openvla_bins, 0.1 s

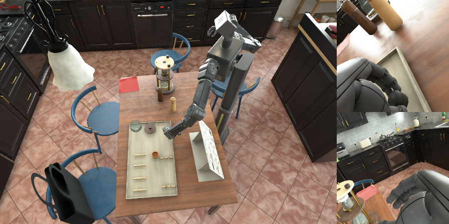R 381 -696 1809, -53 85 2, -79 -50 36, 27, tips 13 20 105, 18 59 106, 3 59 106, -11 60 102, -23 61 92. L 2 181 1682, 0 57 82, 20 80 -56, 19, tips 13 -23 104, 20 -54 105, 6 -55 105, -8 -34 48, -18 -34 44. Base. Camera 1516, 0 -58 -81

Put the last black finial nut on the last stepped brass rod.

128 128 128 128 128 128 86 128 128 128 128 128 128 128 128 128 128 128 128 128 128 128 126 112 124 141 126 132 11 128 127 127 128 130 128 127 129 128 128 128 128 128 128 128 128 128 128
